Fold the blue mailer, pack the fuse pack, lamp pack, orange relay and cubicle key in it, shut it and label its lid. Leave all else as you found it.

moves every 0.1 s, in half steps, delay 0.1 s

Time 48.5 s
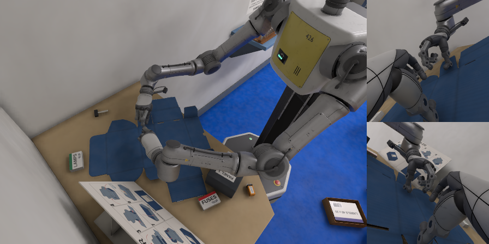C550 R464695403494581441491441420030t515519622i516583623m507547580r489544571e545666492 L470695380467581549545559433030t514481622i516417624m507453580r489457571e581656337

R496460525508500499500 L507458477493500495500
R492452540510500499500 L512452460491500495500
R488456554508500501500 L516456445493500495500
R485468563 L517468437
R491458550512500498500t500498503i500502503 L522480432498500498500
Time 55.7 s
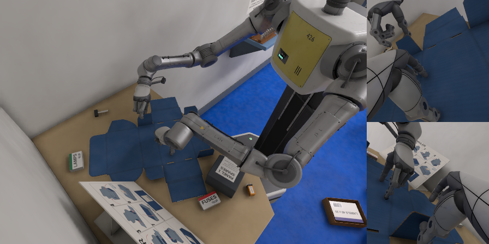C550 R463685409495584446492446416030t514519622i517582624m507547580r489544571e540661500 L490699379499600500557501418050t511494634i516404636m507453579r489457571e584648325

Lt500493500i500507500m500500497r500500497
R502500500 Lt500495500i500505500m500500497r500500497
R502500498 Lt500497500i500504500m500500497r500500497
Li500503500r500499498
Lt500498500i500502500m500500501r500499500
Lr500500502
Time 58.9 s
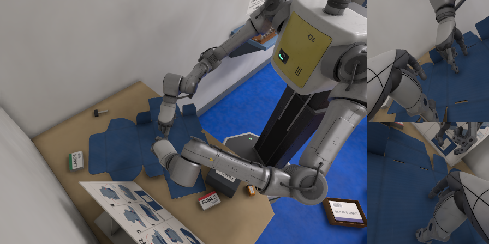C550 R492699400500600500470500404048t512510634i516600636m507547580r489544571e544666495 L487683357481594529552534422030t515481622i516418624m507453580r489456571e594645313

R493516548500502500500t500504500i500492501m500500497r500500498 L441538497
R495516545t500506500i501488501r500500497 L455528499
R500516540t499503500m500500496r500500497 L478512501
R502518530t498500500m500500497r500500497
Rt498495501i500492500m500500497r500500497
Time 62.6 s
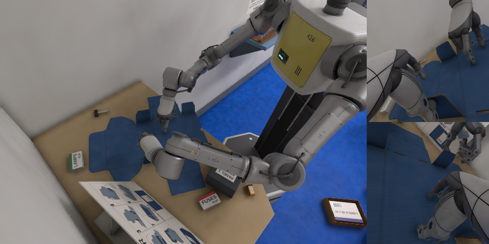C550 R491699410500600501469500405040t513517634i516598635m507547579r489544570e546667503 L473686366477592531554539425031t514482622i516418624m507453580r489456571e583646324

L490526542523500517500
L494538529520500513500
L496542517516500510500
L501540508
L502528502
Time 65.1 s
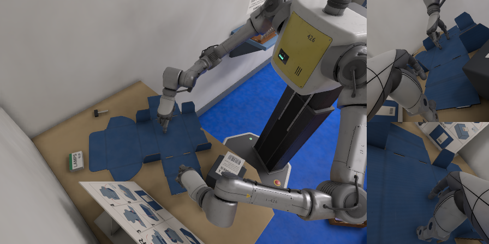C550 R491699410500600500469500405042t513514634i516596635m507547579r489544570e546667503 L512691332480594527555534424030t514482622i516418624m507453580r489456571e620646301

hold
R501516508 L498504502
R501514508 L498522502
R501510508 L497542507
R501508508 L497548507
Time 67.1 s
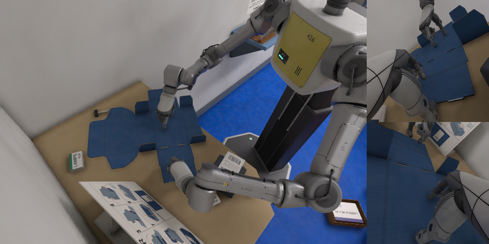C550 R490699414500600499465499406051t511505634i515595635m507547580r489544571e548668507 L503700346482594529549534419031t514483622i516418624m507453580r489456571e608652310

R503512504t500501500 L499504508
R503512504i501502500
Ri502502500 Lt501492500
Rt500502500
Ri502502501
L499504510502496500500
Rt500502500 L499502510502494500500
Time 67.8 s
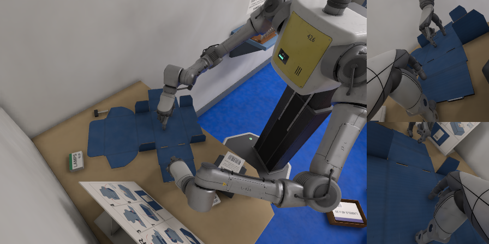C550 R490699415500600500464499407051t511504634i516596635m507547580r489544571e548668507 L502700346482594529549534419031t514482622i516418624m507453580r489456571e607652310

Rt500503500 L499498510t502491499
L501488510
L500472514
Ri502503500 L497456519t502490498e499484490
L494448529t502489498e493482491
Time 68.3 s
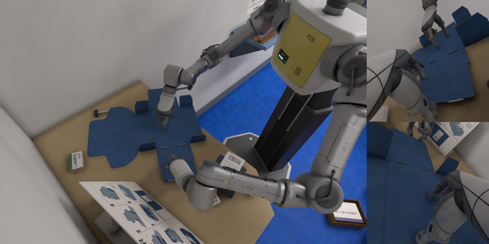C550 R490699415500600499464499407051t511504634i516595636m507547580r489544571e548668507 L502697347482594528551534421032t514484623i516418624m507453580r489456571e608652309

Rt501504501 L492448540e489486496
Ri502503500 L489454550t502488498
L486462557t501493500i500501500
L488480556500500498500t500498501
L489498552495500497500t500495501i501505499m500500499r500500498
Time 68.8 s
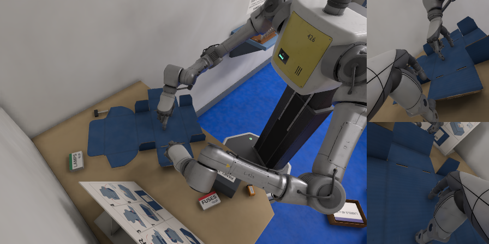C550 R490699415500600500464500407051t511505634i517597636m507547580r489544571e548668507 L500685356482594528551533421029t515481621i516418624m507453580r489456571e606648308

Rt501504500 L493512537491504493500t500494501i501506499m500500496r500500497
L497510521487506492500t500496500i500503499r500500497
Ri501502500 L500506512482508490500t500494499i500505499m500500497r500500497
L502506512480510489500t501493499i501505499m500500497r500500497
L500506512478510489500t501492499i501506499m500500497r500500497
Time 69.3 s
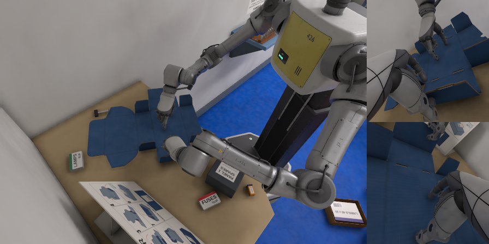C550 R490699415500600499464499407051t511505634i517597636m507547580r489544571e548668507 L499687362490598517549520415021t515476622i517425622m507453576r489456567e600646310

L500508512478510489500t501491499i501505499m500500497r500500497
Ri500502499 L500506512478508489500t501491499i501506499m500500497r500499497
Rt501505500 L500506512478506489500t500492499m500500497
Ri500501500 L500506512478504489500t500491498i500505499m500499497r500499498
L499506510478504489500t500493499i500501500r500499498
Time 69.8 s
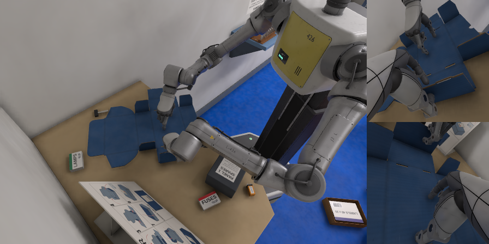C550 R490699415500600500465500406051t511505634i516597635m507547580r489544571e548668507 L500689364500600499543499410011t516470621i519434621m507452571r489455563e591641312

L503504506478506489500t500491498i500503499m500500498
L505502503478508489500t500493499i500501500m500500498r500499498
L503502508478506491500t500492498i500503499
L500502512481502493500t500493498
L500504514481500493500t501488497i501507498
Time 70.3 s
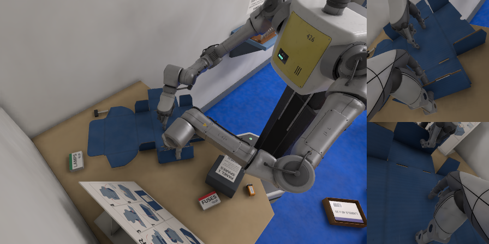C550 R490699415500600500465500406051t511505634i516597635m507547580r489544571e548668507 L500691364508598480538478410005t517465621i519437620m507451567r489454560e583636316

L498504514483500492500t501488497i501507499
Rt501506501 L500504512487500494500t501488497i501506499
L499498508t501487496i501505499
Ri500500501 L501484504498500498500t501486495i500504499
L502468502t501486495i500504500
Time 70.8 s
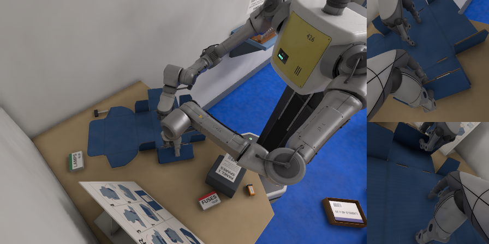C550 R490699415500600500465500406051t511505634i516597635m507547580r489544571e548668507 L500691366513594469536466413000t518462622i521446618m507451567r489453560e578634320

L501450508t501486495
L498440516500498500500t501486495i501505498
L494436529t501487495i501508496
Ri500501499 L490440542t501487495i502509496
L488448552t501487495
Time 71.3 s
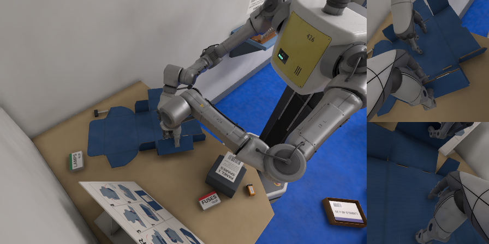C550 R490699415500600499465499406050t511506634i516596636m507547580r489544571e548668507 L499678370513594469536466413000t518459622i520444621m507451567r489454560e575629320

L488460556t501488495
Rt501504500 L489474552t501487495i501511494
L492484540t501487495
L499496506t501487494
Ri501499501 L506504475t501487494i503512493
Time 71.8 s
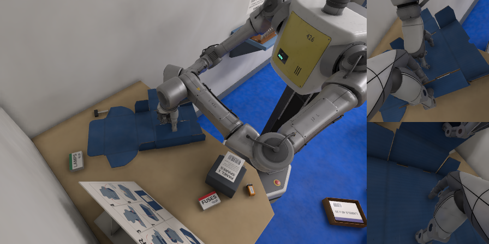C550 R490699415500600500465500406050t511506634i516597635m507547580r489544571e548668507 L496671382514594469536466413000t518458623i520444622m507451567r489454560e568626326

L512514456t501487494
L511522454t501487494
L510522460t501487494
L509522468t501490496i502509495
Rt500503500i500499500 L506514483t500496499i501503499
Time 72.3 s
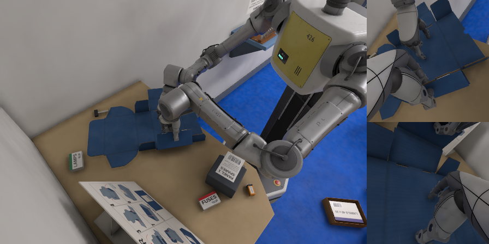C550 R490699415500600500465500406050t511506634i516597636m507547580r489544571e548668507 L499675372513594469536466413000t518458623i520444622m507451567r489454560e573627321

Lt500501500i500499500
hold
Li499499500
Ri501499500 Lt500500499i500499500
Lt500502499i500497500
Ri501498500 Lt499506499i499493500m500501503r500501503
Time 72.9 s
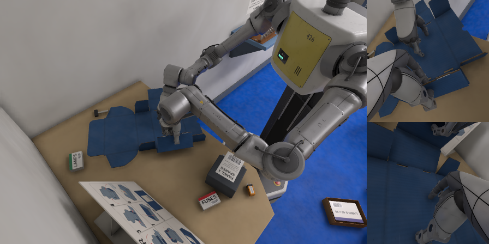C550 R490699415500600500465500406050t511506634i516597635m507547580r489544571e548668507 L499677370513594469536466413000t518461623i520442622m507451567r489454560e574628320

Li499494501m500502506r500501506
Lt500502500m500500506r500501507
Ri500498501 L502496500t500501500i499496502m500500503r500501506
L501480496i499496501m500502504r500501505
L501462494m500502505r500501504
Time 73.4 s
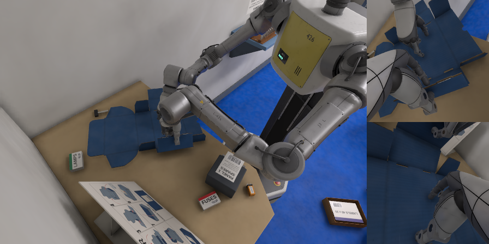C550 R490699415500600500465500406050t511506634i516597635m507547580r489544571e548668507 L499676370513594469536466413007t517466623i518434624m507453574r489455568e574628320

Ri501498501 L501450494505500503500t500503500i500496500
L508454501509502507500t500501500i500499500
L539482520509510519500t499504500i499497500m500499502e536510468
Ri501498500 L573518542504520530500t500501500i500499500
L597538556500526538500t499504500i499496500
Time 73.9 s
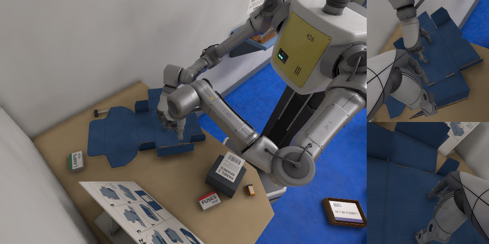C550 R490699415500600499465499406050t511506634i516596636m507547580r489544571e548668507 L504668373502596473535474410012t516469623i518429624m507454579r489456571e577626315

Rt500503501 L604544561500528540500t500501500i500499500m500499501
L591538555501526536500t499504500i499497500
L569530544502520528500i500498500
Rt500502500 L538516525500512516500
hold
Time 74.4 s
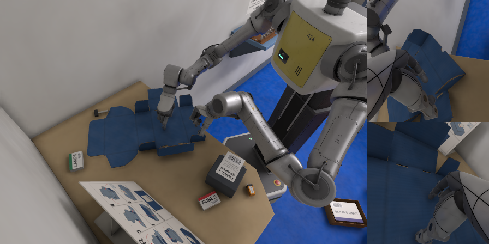C550 R490699415500600500465500406050t511506634i516596636m507547580r489544571e548668507 L524677386468592476522483404018t516473623i517426624m507453580r489456571e597641308

L500502502
hold
L502504502t500497500i500502500
L502524502t500497499i500503499
L502548502500498498500t501493498i501507498m500500498r500500498
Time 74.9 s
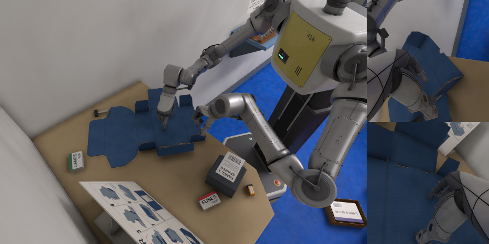C550 R490699414500600500465500406050t511506634i516596636m507547580r489544571e548668507 L525678386466591476521483404017t516472623i517426624m507453580r489456571e599642308

L502560502t500497500i500503500m500499500r500501500
L502554502500498500500t500497500i500503500m499500500
L503534504t501490498i502509497m500500498r500500498
L501512504t500498500i500502500m500500501r500499500
Ri501498500 Lt500498500i500502500m500500501
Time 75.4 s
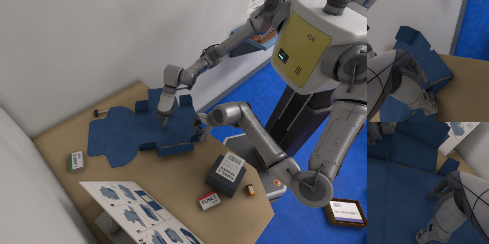C550 R490699414500600500465500406050t511506634i516596636m507547580r489544571e548668507 L525690387468591476523483404003t517463621i519435622m507453578r489457570e602649310

Lt500492498i501507498m500500499r500500499
Lt501487495i502513494m500500496r500500497
L500498502t500501501i500499501m500500501r500500501
Lt499504502i499496503
Lt499501501i500499501m500500501r500500501
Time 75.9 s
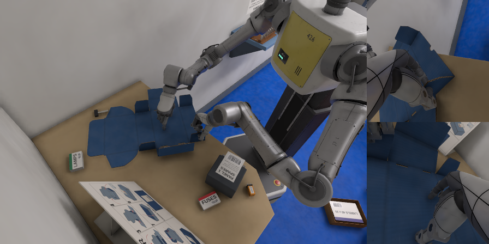C550 R490699414500600500465500406050t511505634i516596635m507547580r489544571e548668507 L525690387468591476523483404000t518459620i519439621m507453578r489456570e602649311

Lt500494499i501506498m500500496r500500497
Lt500494498
Lt500501501i499499502m500500503r500500502
L500500502t500498500i500501500m500500504r500500503
Lt501490496i502509495m500499500r500500499
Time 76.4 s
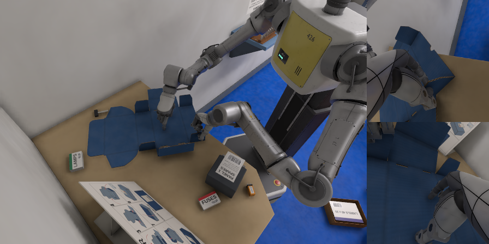C550 R490699414500600500465500406050t511506634i516596635m507547580r489544571e548668507 L525690387468591476523483404000t518458621i519440623m507454578r489456570e602649311

Rt500502500 Lt502481491i504517489m500500496
Lt501482492i503517490r500500497
L498498500t502482492i504518490m500500497r500500497
L494494499500498498500t502482492i504518490m500500497r500500497
L488492498501498496500t502482491m500500497r500500497
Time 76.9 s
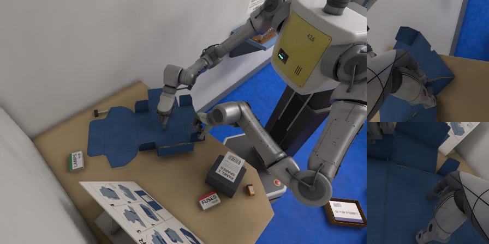C550 R490699415500600500465500406050t511506634i516597635m507547580r489544571e548668507 L525690387468592476522483404000t519456621i519441622m507453574r489456566e602649311

L477490495501498494500t502482491i504518489m500500497r500499497
L464488491501498492500t502482491m500500497r500499497
L456490488502498488500t502482491m500500497r500499497
Ri501497501 L450492487504496483500t502482491m500499498r500499498
Rt500499500 L448498488503496481500t502482491m500499498
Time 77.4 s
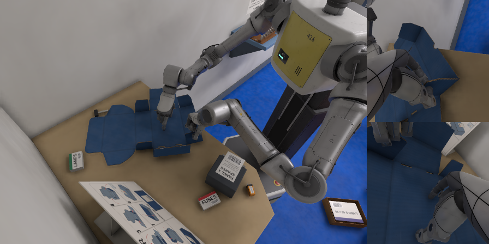C550 R490699414500600500465500406047t512509634i516597635m507547580r489544571e548668507 L518688385476594477522483404000t519456621i520441622m507453569r489455561e596645312

Rt500497500 L448504489504496483500t502482491m500499499r500498499
Rt499496500i501496501 L448512489505496481500t502481491m500499499
Rt499496500 L450522489505494479500t502480491
L454528489505494479500t502480491
R502512502502500498500t499497500 L460530492505496481500t502479490
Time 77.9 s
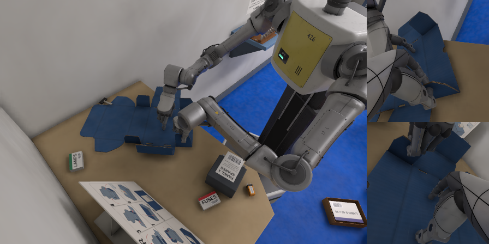C550 R490699415500600500464499407050t511506634i515597636m507547580r489544571e548668507 L506691383494598481522483404000t518458622i520442622m507451568r489453560e584639317

Ri503496500 L469528493504496485500t502479490i503516491
L479526493502496490500t502478490
L487524494t501488495i501507496
Lt500499500i499499500
Lt500499500
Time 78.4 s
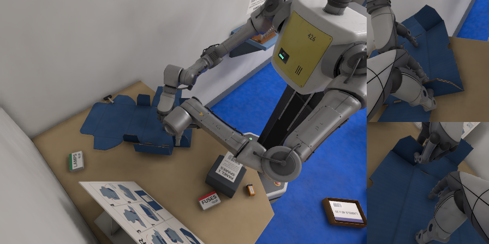C550 R490699414500600500464500407051t511505634i516596635m507547580r489544571e548668506 L501693382504599483522483404000t518460622i520445620m507451565r489453560e577637323

Lt500499500i499497501m500500503
Lt500499499m500500503
Rt500499500 Li500497500
Lt500499499i499496500
Rt500500499 Li500497500
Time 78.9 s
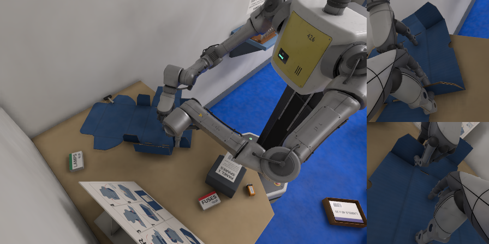C550 R490699414500600499464500407051t511505634i516596635m507547580r489544571e548668507 L500695381504599483523483404003t517465623i520441621m507451564r489453560e577638323

Lm500501504
Rt500501500 Lt501496498
L502500502t500499498i499497501m499500506r500502504
R505512503t500502501 L502496502t500499499i499495502m499501509r500501505
L502486502t500501499i499494502m499501514r500501506
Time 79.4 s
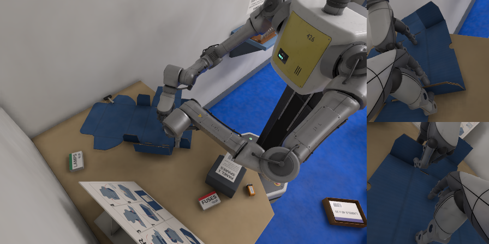C550 R490699414500600499464499407051t511505633i517596635m507547580r489544571e548668507 L500695381504598483523483404006t517466622i519437622m507451569r489454562e577638323

Rt501502500 L502474502i499495502r500501506
Rt500503500 L502454500t499502500i499496501m500499509
Ri500497501 L500436500m500500502r500502504
L483432496m500501499
L456442490t500501501m500500498
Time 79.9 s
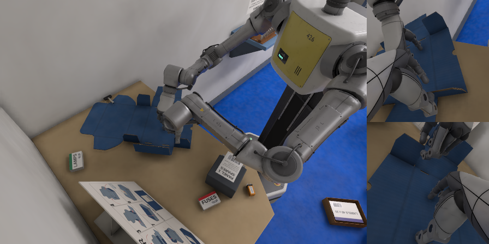C550 R490699414500600499464499407051t511505634i516596636m507547580r489544571e548668507 L500685381504599483523483404012t517468621i518429624m506452582r489456570e576634321

Ri501497500 L427454483t500501501m500500498
L408466477
Rt500503500 L403484476t500501500i500499500
L405506476
L418522478t500501500
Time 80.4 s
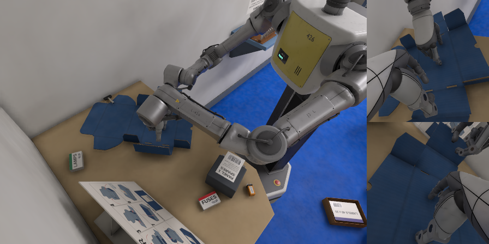C550 R490699414500600499464499407051t511505633i516596635m507547580r489544571e548668507 L480676376505599484523483404013t516469622i518429624m506453580r489457571e564624331

L435524481
L458516488
Rt501504501 L483508494
hold
hold
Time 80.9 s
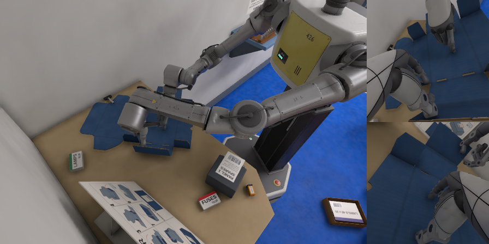C550 R490699415500600499464499407050t511506634i516597635m507547580r489544571e548668507 L467681373505599484523483404014t516470622i518428624m506453580r489457571e553618349

L502500498
hold
hold
hold
R502500502 L522492525499504504500
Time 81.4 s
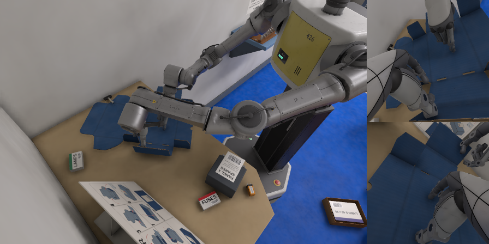C550 R490699414500600500464500407050t511506634i516597635m507547580r489544571e548668507 L467681373505599483523483404014t516470622i518428624m506453580r489457571e553618349

R502488502t500502500i501499501 L545488546499510510500
R498484500500498500500t500499500i501500501 L571490544498518516500
R494484499500496500500t500497500 L587492528499522520500
R492490499t499493500i499505500 L598496510500526524500e574540410
R490492499500496500500t499495500i499503499 L600502495502528524500e580534413
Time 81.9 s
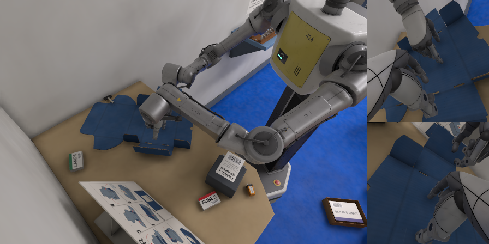C550 R489697415501600500466500406050t511506634i517597636m507547580r489544571e547667507 L481679381489598482512483402014t516470622i518428624m506453580r489457571e564627333

R490492498t499494499i499506499 L600506489500528524500e581530421
R490492498500496500500 L595510488500528524500t500499500i500501500
R490494499500496500500t499494500i500506500 L588522491499526522500
R488494500t500499500i500501500 L572538491501522518500t500498500i500502500
R490494499500496500500t499497500i500502500 L544550496499512510500t500497499i500503499
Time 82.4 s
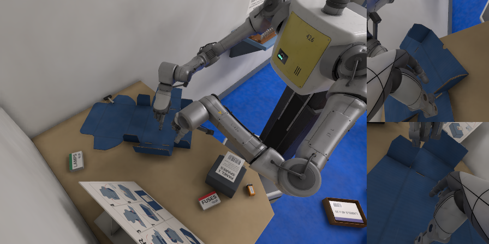C550 R486696414501600500469501405064t510497634i516606635m507547580r489544571e544664506 L503682379464592487493483402013t516469622i518429624m506453580r489457571e586635313

R488494500i500502500 L516550498t500499500i500502500
R488498500500496502500t499494500i500506499 L503532504
R490502499t500499500i500501500 Lt500495499i501505498m500500499r500500499
R494514501500498500500t499497500i500502500 Lt500499500i500502500m500500501r500499500
R498524500500498500500t500497499i501502499 L505498503t500496500i500504500m500500501
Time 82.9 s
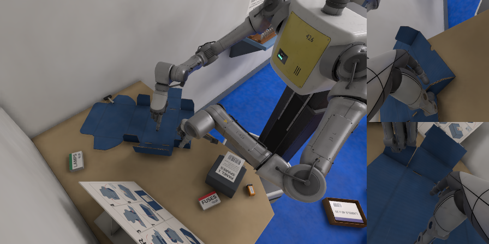C550 R482696414500600500472501404069t509493634i516609635m507547580r489544571e542662505 L506690378461591488490482402007t517466622i519433623m506453579r489457571e592640311

R500522500 Lt500496501i500504501r500500501
R502516502i500503499 Li501505500
R502508502 Lt501495500i501505500
Lt501494500i501505500
R506502501500496500500i500504498 L508498503500498500500t501494500i500505500
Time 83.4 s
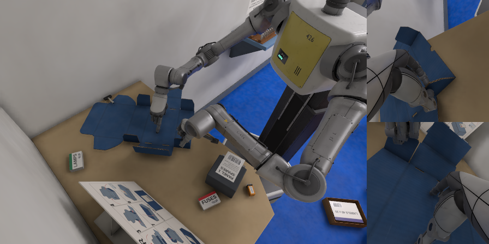C550 R482700414500600500472500404073t509490633i516609635m507547580r489544571e542663504 L507690379461591488490482402000t518460623i519438624m507453580r489457572e592640311

R510502501500494500500 L517498508500494500500t501495500i500505500
R514500500502490500500i500505498 L526498510500490500500t501495498i501506497m500500499r500500499
R516500502502488500500i501505498 L530500512500488500500t502487493i503513491m500500497r500500497
R516500502500486500500i501506498 L533500515500486500500t502479489i504520486m500500496
R517502504500486500500 L533498517500486500500t502478488i503520486r500500497
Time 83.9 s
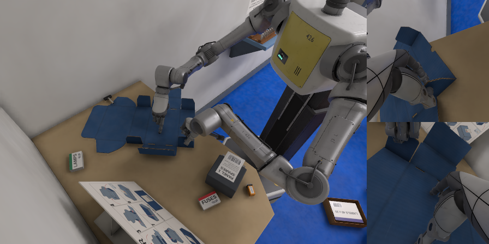C550 R485700414500600500480500402073t509490633i517610635m507547580r489544571e542663505 L512690380462591485497483402000t519456622i521442623m507453578r489457570e595642310

R519500503502484498500 L535496517500484500500t502478489m500500497r500500497
R519500503502484498500i499504498 L535496517500484500500t502479489m500500497r500500497
R518500501500484500500 L535498519500484500500t502479489m500500497r500500497
R518500501500486500500 L533498519500486500500t502479489m500500497r500499497
R516500502500486500500t500501500 L531498518500488500500t503478489i504520487m500500497r500499497
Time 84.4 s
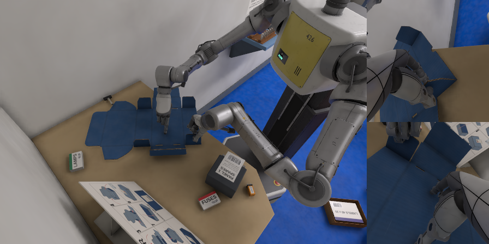C550 R489700414500600500494500400074t509489633i517612634m507547580r489544571e541661507 L521690385465591480511483402000t519456622i520442623m507453573r489456565e600648311

R514500500500488500500 L527498516498488500500t503478489m500500497r500499497
R514500500500490500500 L524498513498488500500t502478489m500500497
R512502500502492500500 L520498511500490500500t502478489m500499498r500499498
R508506501502494500500 L513498508t502478489m500499498
R502510502 Lt502478489m500499499r499498499
